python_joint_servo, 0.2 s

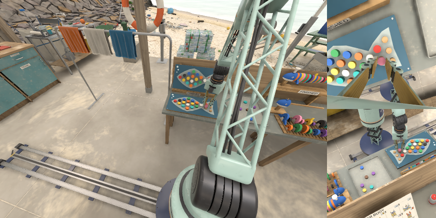R joints 46 42 116 -1 22 25, 502 -499 68, 0 0 -100, -95 -33 1, 30. Torso joints 163. Base. Camera 51 173 772, 60 -32 -73, -46 -89 0
arm.servo_j([0.811, 0.732, 2.021, -0.012, 0.391, 0.440])
arm.gripper.move(0.030)
torso.move(0.163)
base.move(0.000, 0.000, 0.000)

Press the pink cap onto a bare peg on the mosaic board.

arm.servo_j([0.813, 0.735, 2.020, 0.002, 0.388, 0.425])
arm.gripper.move(0.000)
